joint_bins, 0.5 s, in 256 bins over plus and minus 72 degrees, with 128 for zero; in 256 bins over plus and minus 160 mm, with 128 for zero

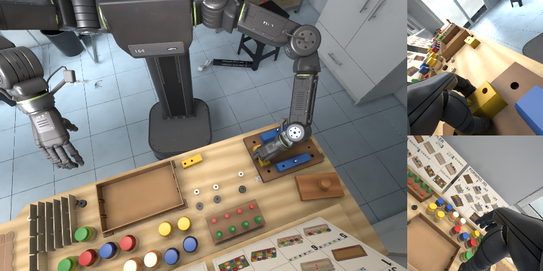R joints 136 51 -120 111 93 -60 44, 521 -179 362, 0 0 -100, 97 26 0, 81, tips 13 -10 103, 18 89 104, 3 90 105, -11 90 102, -24 88 86. L joints 76 67 -114 76 141 -48 -98, 459 381 -4, 0 1 -100, -25 97 1, 32, tips 13 -15 105, 19 -60 105, 5 -60 105, -8 -36 47, -19 -35 42. Torso joints 674. Base. Camera 759 122 845, -44 3 -90, 8 100 -1

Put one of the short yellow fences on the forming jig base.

118 119 125 140 109 136 154 255 128 128 128 128 128 128 128 128 128 128 128 128 128 128 128 128 128 128 128 128 128 128 113 127 146 132 129 118 130 128 118 131 128 128 128 128 128 128 128 128 128 128
